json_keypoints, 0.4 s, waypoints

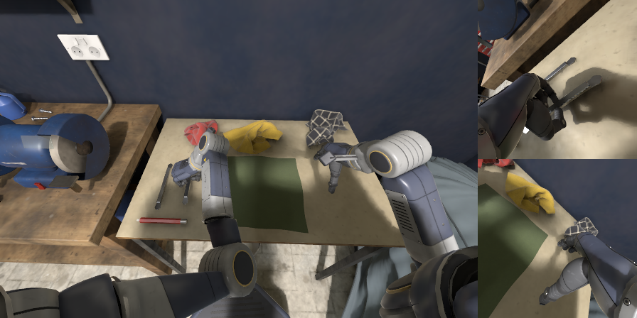R 428 -277 945, 0 0 -100, 100 0 0, 96, tips 15 -12 123, 21 106 124, 4 106 125, -13 107 122, -28 104 102. L 506 155 814, 0 0 -100, -11 -99 0, 4, tips 18 -33 107, 18 -58 108, 6 -46 63, -10 -42 56, -22 -42 51. Base. Head -3 50. Camera 110 -6 1401, 64 -3 -77, -5 -100 0
{"right": {"points": [427.9, -277.0, 1064.8, 369.6, -276.7, 944.9, 485.6, -276.7, 944.6], "thumb": [14.9, -12.0, 123.1], "index": [21.1, 105.6, 124.2], "middle": [3.9, 106.3, 125.3], "ring": [-12.5, 106.7, 121.6], "little": [-28.2, 104.3, 102.2]}, "left": {"points": [506.4, 155.5, 933.7, 505.1, 143.6, 813.7, 507.7, 166.9, 813.7], "thumb": [18.0, -33.2, 106.6], "index": [18.3, -57.9, 108.3], "middle": [6.3, -45.6, 62.5], "ring": [-10.3, -42.1, 56.1], "little": [-22.1, -42.2, 50.7]}, "base": [0.0, 0.0, 0.000], "head": [-0.054, 0.872]}

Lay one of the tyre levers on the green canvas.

{"right": {"points": [427.9, -276.8, 1064.7, 369.5, -276.5, 944.8, 485.5, -276.5, 944.6]}, "left": {"points": [486.7, 97.7, 964.6, 482.2, 88.5, 844.6, 492.2, 106.2, 844.6], "thumb": [18.6, -39.5, 103.0], "index": [20.4, -50.3, 104.3], "middle": [6.4, -45.6, 62.4], "ring": [-10.5, -42.3, 56.0], "little": [-21.7, -42.2, 50.5]}, "base": [-0.1, 0.1, 0.000]}
